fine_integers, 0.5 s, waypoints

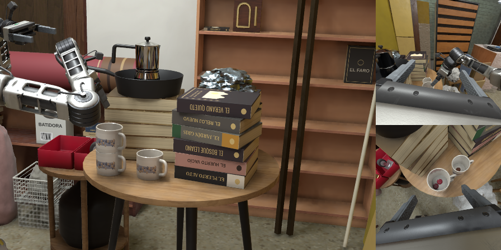R 416 -200 275, 49 6 -87, 11 -99 -1, 110. L 326 -10 482, 41 -91 -7, -90 -39 -17, 110. Camera -441 -1627 652, 65 72 -27, 75 -66 3
41638,-20037,27491,-30039,-1593,-7875,10992,32634,-1023,48163,15177,-11810,15848,11000

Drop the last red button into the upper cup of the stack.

done
